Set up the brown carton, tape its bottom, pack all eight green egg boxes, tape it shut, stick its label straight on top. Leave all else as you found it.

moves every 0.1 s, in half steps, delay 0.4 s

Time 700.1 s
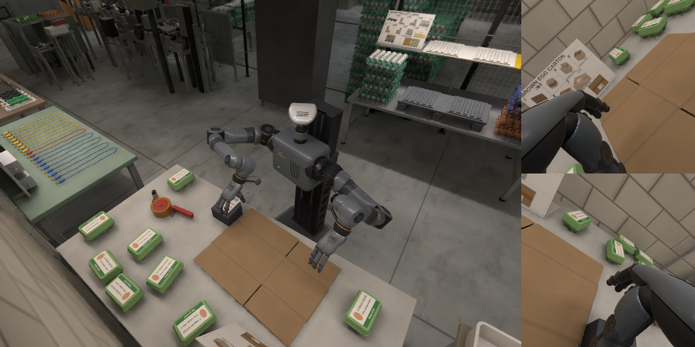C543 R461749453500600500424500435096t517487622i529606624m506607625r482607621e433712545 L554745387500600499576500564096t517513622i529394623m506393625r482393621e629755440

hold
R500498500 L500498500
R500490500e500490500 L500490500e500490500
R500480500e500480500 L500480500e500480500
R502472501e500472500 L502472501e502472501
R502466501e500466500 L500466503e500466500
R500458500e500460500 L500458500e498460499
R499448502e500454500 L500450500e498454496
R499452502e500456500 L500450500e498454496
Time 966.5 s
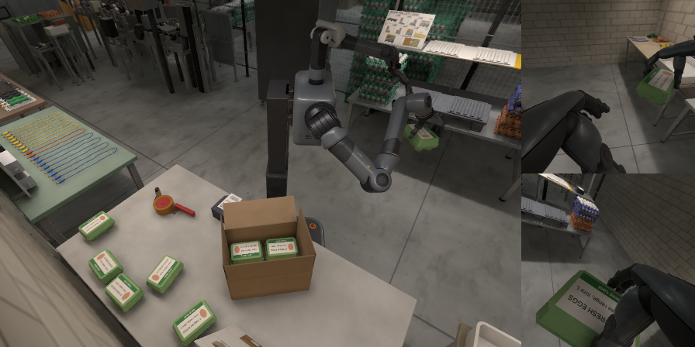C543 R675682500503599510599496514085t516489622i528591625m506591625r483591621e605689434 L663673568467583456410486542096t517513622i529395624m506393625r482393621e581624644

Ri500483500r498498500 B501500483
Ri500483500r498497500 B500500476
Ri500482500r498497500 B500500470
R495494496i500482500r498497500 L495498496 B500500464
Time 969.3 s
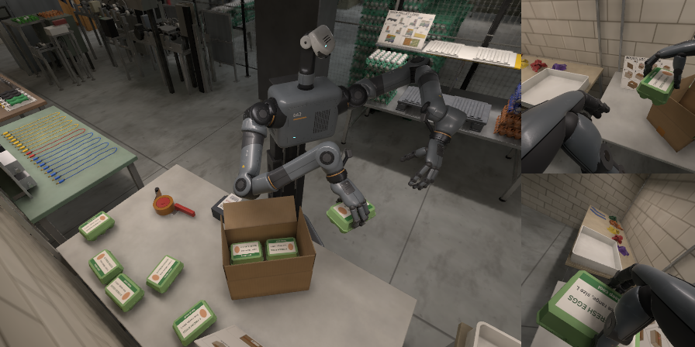C543 R568683390511599502550496414085t516489622i528591625m506591625r483591622e482689429 L626674426447583514504486599096t517513622i529395624m506393625r482393621e666625536

Ri501482500r498497500 B500500442
Rt502526505i501482500r498497500 B500500448
Ri501482500r498497500 B500500453
R502496501i501482500r498497500 B500500459
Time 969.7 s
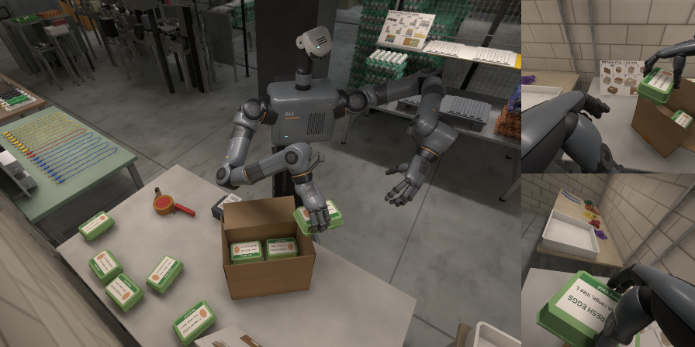C543 R536683387511599499529496404085t516489622i528591625m506592625r483592621e459689447 L601674408451583526527486595096t517513622i529395624m506393625r482393621e665624503

Ri501482500r498497500 L503500502 B500500464
Ri501482500r498497500 B500500471
R503498502t501526505i501482500r498497500 B500500477
Ri501482500r498496500 B500500484
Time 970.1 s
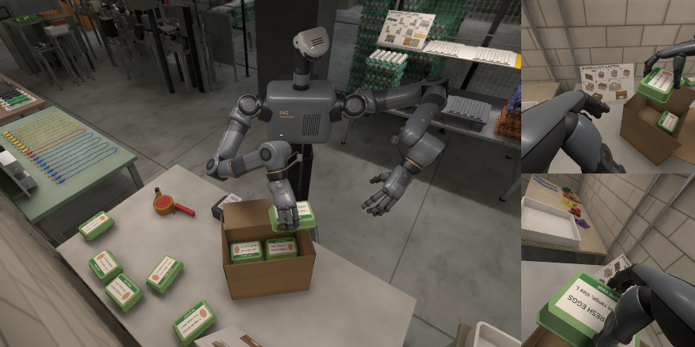C543 R518683388511599498516496401086t517489622i528591625m506592625r483592621e451689457 L585674401455583533540486591096t517513622i529395624m506393625r482393621e661624488

R504496501i501482499m499488498r498496501 L503498502 B500500490
Ri501482499m499488498r498496501
R502496501i501482499m499488498r498497500
Rt500526505i501482500m499488499r497498500
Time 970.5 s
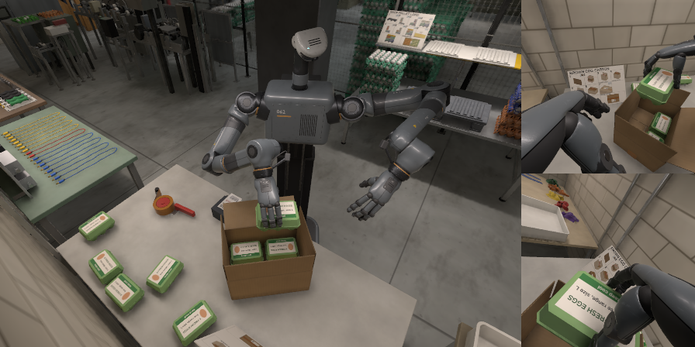C543 R507683391510599497508496400086t517489622i528591625m506592625r483592621e445689465 L575674398458583536547486587096t517513622i529395624m506393625r482393621e657624477

Ri501482500m499488499r497498500
Ri501482500m499488499r497497500
Ri501482500r497497500
Ri501482500r497497500
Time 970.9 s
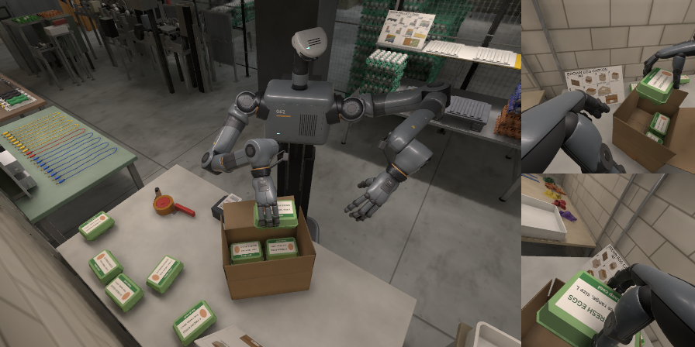C543 R505683391510599497507496400085t517489622i528591625m506591625r483591621e444689467 L574674398459583537548486587096t517513622i529395624m506393625r482393621e657624475

Ri501482500r497497500
Ri501482500r497497500
Ri501482500r497496500
Ri501482500r497496500
Ri501482500r497496500
Ri501482500r497496500
Ri501482500r497496501
Ri501482499m499487498r497496501
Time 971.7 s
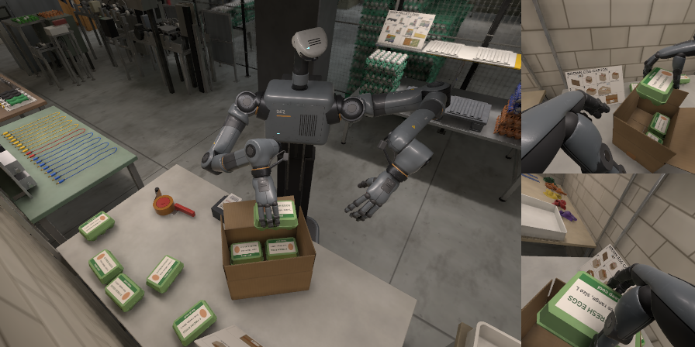C543 R505683391510599497507496400085t516489622i528591625m506592625r483592621e444689467 L574674398459583537548486587096t517513622i529395624m506393625r482393621e657624475

Ri501482499m499487498r497496500
Ri501482500m499488499r497498500
R499498502i501482500m499488499r497498500
R499508502i501482500m499488499r497497500e501510498 L499510502e500512500
R502524501i501482500m499487499r497497500e501528498 L500528503e500528500
R502540501i501482500m499487499r497497500e500540500 L502544501e500540500
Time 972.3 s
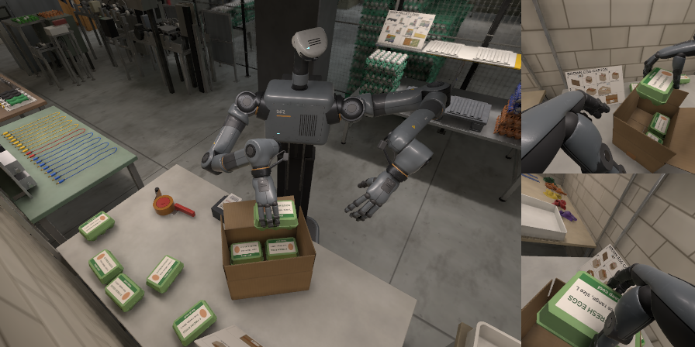C543 R506683391510599497507496400085t516489622i528591625m506591625r483592621e444689467 L574674398459583537548486587096t517513622i529395624m506393625r482393621e657624475

R500546500i501482500m499487499r497497500e499544502 L501550498e500544500
R500548500i501482499m499488498r497497500e499546502 L500548500e501546498
R499540502i501482499m499488498r497496500e501542498 L499540502e500544500
R500524503i501482499m499488498r497496500e502534494 L500528503e499536502
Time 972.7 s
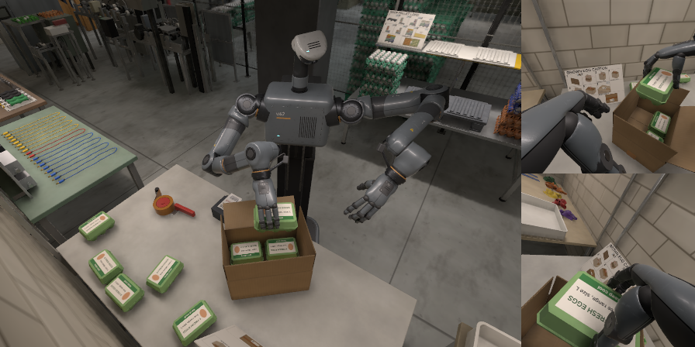C543 R506687391510599497507496400085t516489622i528591625m506592625r483592621e444692467 L574678398459583537548486587096t517513622i529395624m506393625r482393621e657627475

R500506503i501482500m499488499r497496500
Ri501482500m499488499r497496500
Rt502525505i501482500m499488499r497496501
Rt502526505i501482500m499488499r497496501
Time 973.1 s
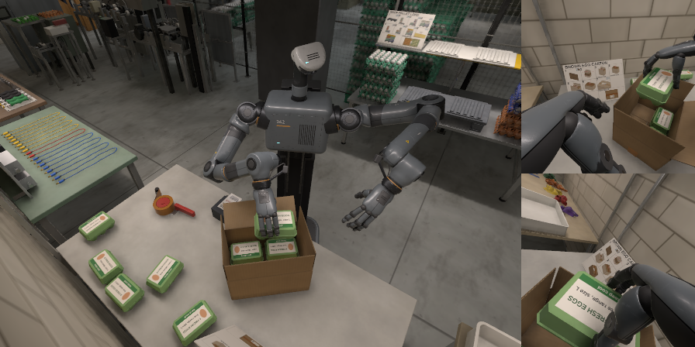C543 R505697391510599497507496400085t516489622i528591625m506592625r483592621e444702467 L574688398459583537548486587096t517513622i529395624m506393625r482393621e657637475

Ri501482500m499488499r497496500
Ri501482500m499488499r497498500
Ri501482500m499488499r497498500
Rt501526504i501482499m499488498r497497500
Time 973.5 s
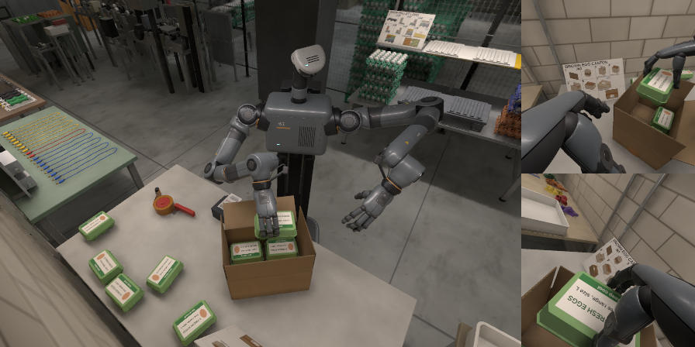C543 R506698391510599497507496400085t517489622i528591625m506592625r483592621e444704467 L574688398459583537548486587096t517513622i529395624m506393625r482393621e657639475

Ri501482499m499488498r497497500
Ri501481499m499487498r497497500
Rt501527504i501483500m499489499r497497500
Ri501484500m499489499r497497500
Ri501484500m499489499r497497500
Ri501484500m499489499r497497500
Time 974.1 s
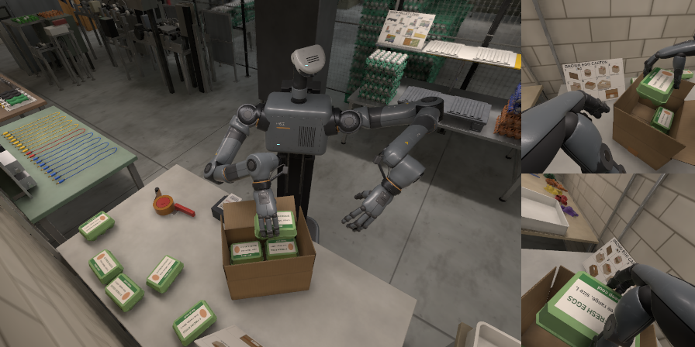C543 R505698391510599497507496400085t517489622i527590625m506591624r483591621e444704467 L574689398459583537548486587096t517513622i529395624m506393625r482393621e657639475

Ri501484500m499489499r497497500
Ri501484500m499489499r497497500
Ri501484500m499489499r497497501
Ri502484500m499489499r497497501
Ri502484500m499489499r497497500
Ri502484500m499489499r497498500
Ri502484500m499489499r497498500
Ri502484500m499489499r497497500
Ri502484500m499489499r497497500
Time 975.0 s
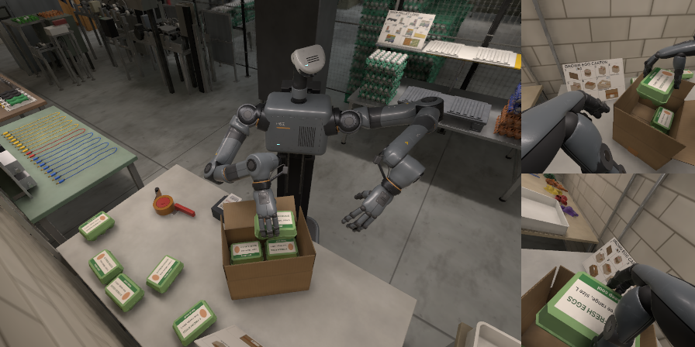C543 R505698391510599497507496400085t517489622i527590625m506590625r484591622e444704467 L574689398459583537548486587096t517513622i529395624m506393625r482393621e657639475

Ri502484500m499489499r497497500
Rt500527505i502484500m499489499r497497500
Ri502484500m499489499r497497500
Ri502484500m499489499r497497500
Ri502483500m499489499r497497500
R502498501t501526505i502483500m499488499r496497501
R511518498500498500500i502483499m499488498r496496501
R525542497500496500500i502483499m499488498r496496500
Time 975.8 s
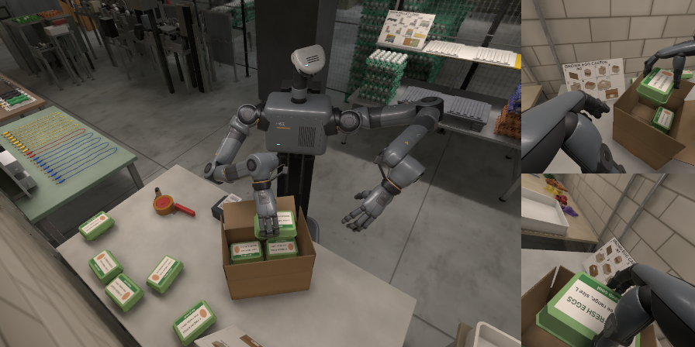C543 R505698391510599497507496400085t516489622i528590625m506591625r483591621e444704467 L574689398459583537548486587096t517513622i529395624m506393625r482393621e657639475

R532558497500494500500i502483499m499488498r496498500
R534560495500492500500i502483500m499488499r496498500
R526566495i502483500m499488499r496497500
R516572492i502483500m499488499r496497500
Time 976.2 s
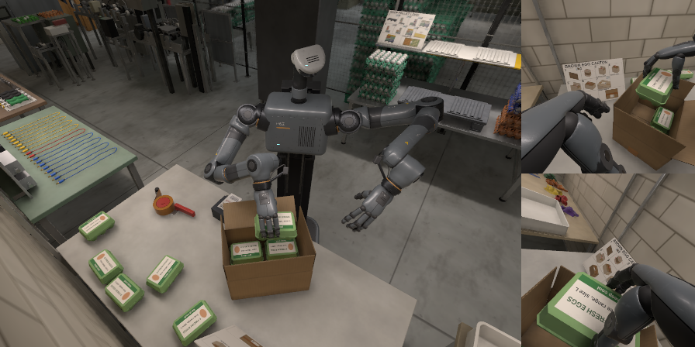C543 R506699391510599497507496400085t516489622i528590625m506591625r483592622e445705467 L574689398459583537548486587096t517513622i529395624m506393625r482393621e657639475

R509576492i502483500m499488499r496497500
R509576492i502483500m499488499r496497500
R509576492i502483500m499488499r496496500
R506578492i502483500m499488499r496496500
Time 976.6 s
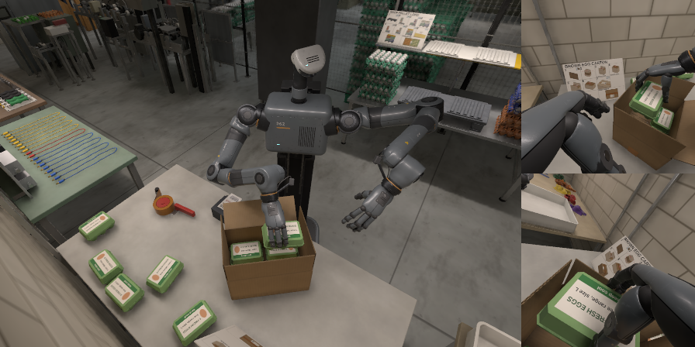C543 R513713390510599498512497401085t516489622i528590625m506591625r483592621e447709470 L574689398459583537548486587096t517513622i529395624m506393625r482393621e657639475

R506578492i502483500m499488499r496496501
R506580492i502483499m499488498r496496501
R504578491i502483499m499488498r496496500e508514513
R504578491i502483499m499488498r496498500e509512512
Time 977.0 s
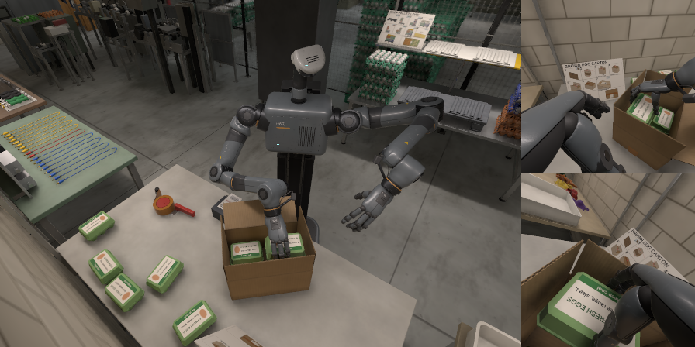C543 R515731387510599498512497401085t516489622i528590625m506591625r483592621e448714475 L574689398459583537548486587096t517513622i529395624m506393625r482393621e657639475

R502574494i502483500m499488499r496498500e510512513
R502572497i502483500m499488499r496497500e510512513
R500568497i502483500m499488499r496497500
R500566497i502483500m499488499r496497500
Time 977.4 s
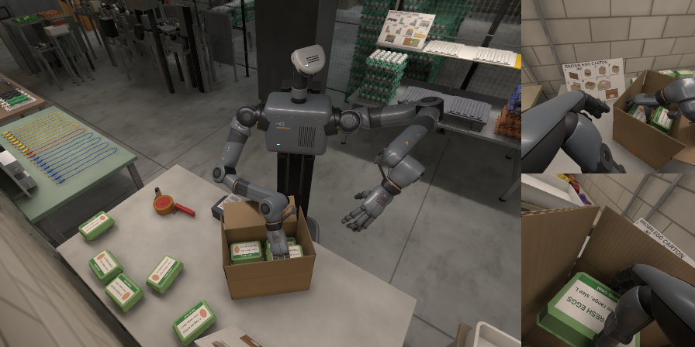C543 R517749385510599498512496401085t516489622i528590625m506591625r483591622e450718479 L574689398459583537548486587096t517513622i529395624m506393625r482393621e657639475

R498556499i502483500m499488499r496497500
R498542499i502483500m499488498r496497500
R500524500i502483500m499488498r496497500
R500518500t501521504i500486500m499490498r497497500
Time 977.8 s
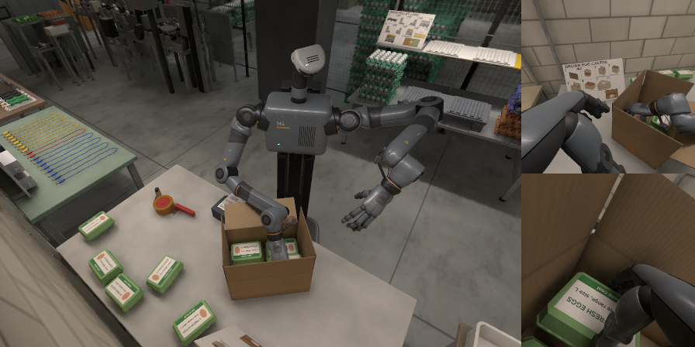C543 R517765385510599497512496401085t516489622i528590625m506591625r483592621e453721481 L574688398459583536548486587096t517513622i529395624m506393625r482393621e657639475

Rt501508502i501494500m500496499r498499500
Rt500499500i500499500m500501500r500501500
Rt500498499i500501500r500502500
Rt500498499i500501500m500502500r500502500
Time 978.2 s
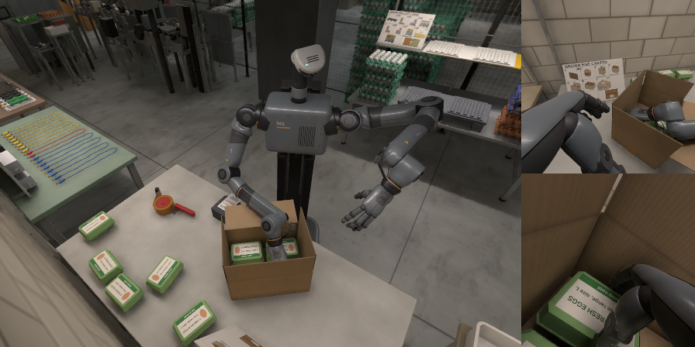C543 R517773385511599496511495401084t516490623i528590625m506591625r483591621e455722483 L574688398459583536548486587096t517513622i529395624m506393625r482393621e657639475

Rt500497499i500502500m500502499r500503500
R500510500t500496499m500503500r500503500
R500502500i500502500m500504499
R500488500t500495498
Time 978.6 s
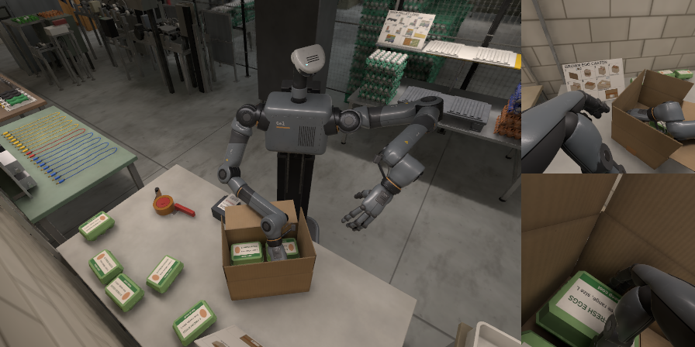C543 R517773384511599496511494401086t516489622i528592625m506592626r483592621e455723483 L574688398459583536548486587096t517513622i529395624m506393625r482393621e657639475

R500464500m500503499 L500500497
R500438500t500492496i500502500m500506499r500503500
R500416507t500490494i501510498m500518497r499510499e477482487
R498402513t500496498i501511498m500516497r499507500
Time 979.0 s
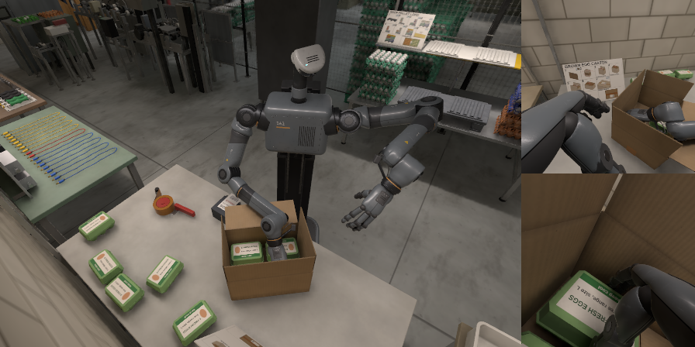C543 R517773385511599496511495401088t517489622i528594625m506594626r483595621e455723483 L574688398459583536548486587096t517513622i529395624m506393625r482393621e657639475

R490404520503498502500t500497498i501511497m500518495r499510499
R482414524508498503500t500493497i501511495m500517492r499512495
R479418524509500504500t500490494i501513493m500514492r499513494
R476418525511500506500t500493497m500504496r499510494
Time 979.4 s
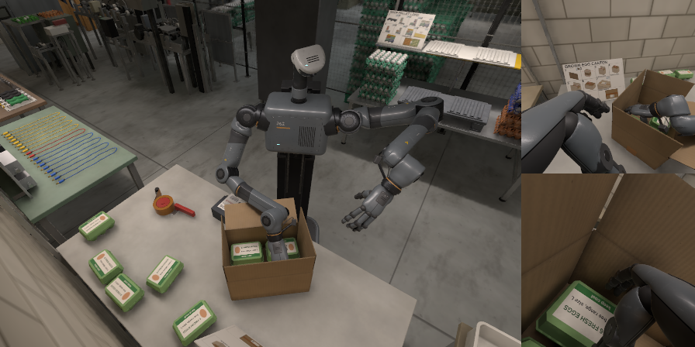C543 R517762385511599497511496401096t517481619i528598625m506600625r483599621e452721482 L574688398459583537548486587096t517513622i529395624m506393625r482393621e657639475

R476418525511500506500t500495498m500498500
R476418525511500506500t500497499
R478420526511498506500t500502501m500498501r500501499e484470475
R478422526511498506500
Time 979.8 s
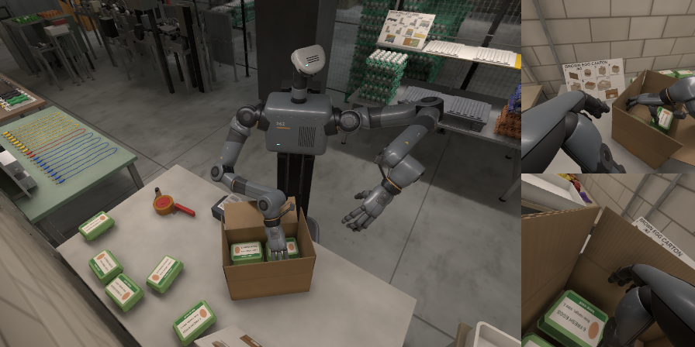C543 R514743390509600500512499401096t517476616i530613619m506622617r481614617e447717480 L574688398459583537548486587096t517513622i529395624m506393625r482393621e657639475

R484446518
R494476508504500501500
hold
hold
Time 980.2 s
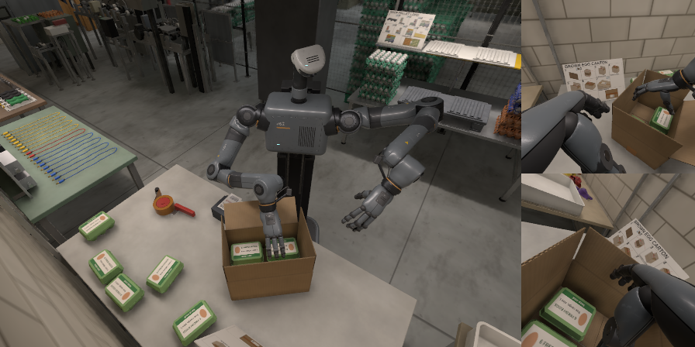C543 R509726395505600507512506401096t517473615i531619616m506620617r481619614e444712475 L574688398459583537548486587096t517513622i529395624m506393625r482393621e657639475

hold
R499500502
hold
hold
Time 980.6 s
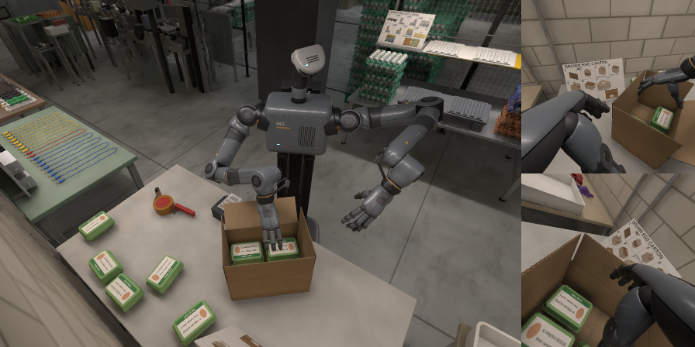C543 R507719397504599510512510401096t517474616i531619616m506620617r481619613e443709473 L574688398459583537548486587096t517513622i529395624m506393625r482393621e657639475

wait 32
R479488494503502500500
R456476492504504498500
R431468495504504498500
R412466504
R405462513501502498500
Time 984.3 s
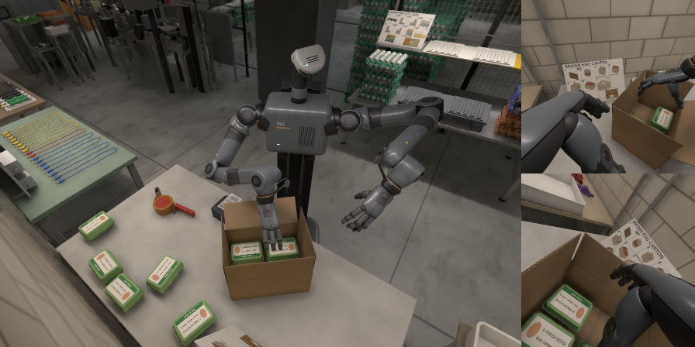C543 R506719397504599511512510401096t517474616i531619616m506620617r481619613e443709473 L574688398459583537548486587096t517513622i529395624m506393625r482393621e657639475

R406462519
R407462520500500500500
R409460524
R412454526499498502500
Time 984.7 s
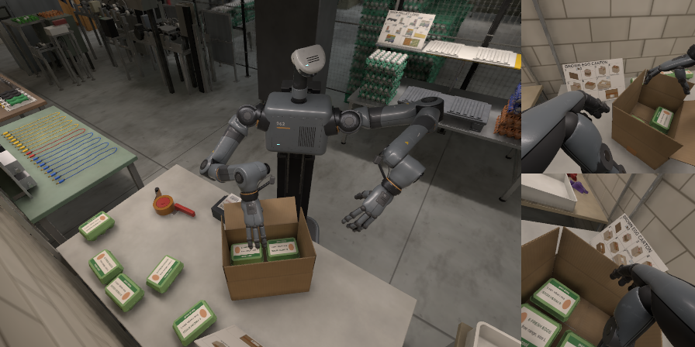C543 R490711397505599513510512401096t517474616i531619616m506620617r481619613e438707476 L574689398458583537548486587096t517513622i529395624m506393625r482393621e657639475

R418450528498496503500
R437456527498496503500e465470529
R456464522498498503500e464464528
R477478510e477474517
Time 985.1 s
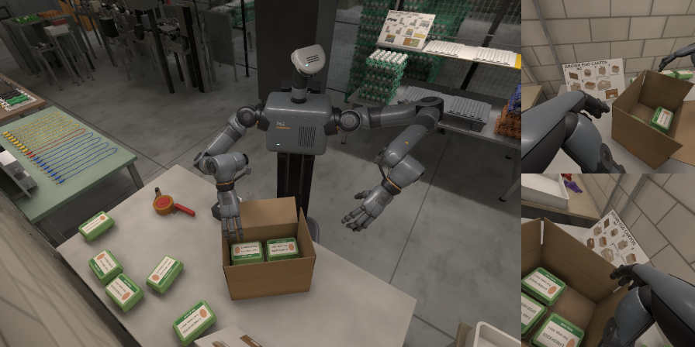C543 R470703401506599513510512401096t517474616i531619616m506620617r481619613e430704484 L574688398458583537548486587096t517513622i529395624m506393625r482393621e657639475

R495492504
hold
hold
hold
